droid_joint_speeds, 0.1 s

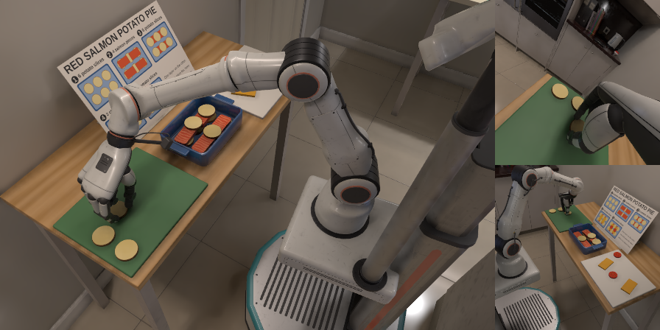R joints -16 23 93 25 65 -106, 597 290 36, 0 1 -100, 14 99 1, 15, tips 21 41 177, 22 92 178, 8 62 105, -14 57 94, -31 55 84. Torso joints 391. Base. Camera 97 678 909, 23 -59 -77, -92 -39 3

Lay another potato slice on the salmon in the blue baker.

[0.14, 0.58, -0.87, -0.24, 0.36, 0.00, 0.88, 0.000, 0.000, 0.000, -0.019, -0.005, 0.000, 0.000, 0.000, 0.000, 0.000, 0.000, 0.000, 0.000, 0.000, 0.000, 0.000, 0.000, 0.000, 0.00]
